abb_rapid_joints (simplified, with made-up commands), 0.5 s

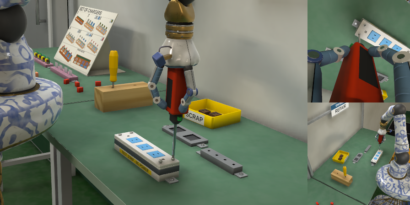R joints 74 27 -4 104 3 49 -144, 164 -438 175, 0 1 -100, 42 91 1, 38, tips 0 -25 144, 21 15 145, -29 7 145. Torso joints 589. Base. Camera -674 -937 467, 80 53 -28, 56 -83 3
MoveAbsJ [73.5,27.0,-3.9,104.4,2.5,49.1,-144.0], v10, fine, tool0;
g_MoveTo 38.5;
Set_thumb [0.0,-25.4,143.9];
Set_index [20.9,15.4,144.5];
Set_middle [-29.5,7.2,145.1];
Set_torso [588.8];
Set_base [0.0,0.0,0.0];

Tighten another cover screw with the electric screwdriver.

MoveAbsJ [73.5,27.3,-3.9,104.6,2.5,48.4,-143.9], v10, fine, tool0;
g_MoveTo 23.8;
Set_thumb [0.0,-1.3,131.2];
Set_index [-11.4,-3.4,120.9];
Set_middle [9.7,-8.5,120.2];
